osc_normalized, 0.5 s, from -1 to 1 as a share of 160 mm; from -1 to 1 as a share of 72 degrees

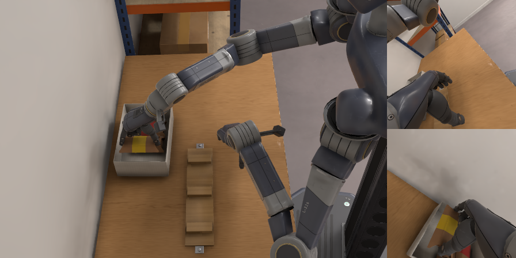R 638 91 860, 0 1 -100, 99 15 1, 64, tips 14 -7 124, 15 100 125, 6 44 65, -10 42 58, -22 41 53. L 345 70 845, 0 0 -100, -37 93 0, 84, tips 15 3 124, 21 -96 125, 4 -96 125, -13 -97 121, -27 -96 106. Base. Camera 249 951 1993, 16 -63 -76, -98 -19 -5

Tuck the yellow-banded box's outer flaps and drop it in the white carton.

[-0.001, 0.003, -0.427, 0.004, -0.002, 0.001, -0.03, 0.000, 0.000, 0.000, 0.000, 0.000, 0.000, 0.000, 0.006, -0.005, 0.000, 0.000, 0.000, 0.000, 0.000, 0.000, 0.000, 0.000, 0.000, 0.000, 0.000, 0.000, -0.74, 0.000, 0.000, 0.000, 0.000, 0.000, 0.000, 0.000, 0.000, 0.000, 0.000, 0.000, 0.000, 0.000, 0.000, 0.000, 0.000, 0.000, 0.000]
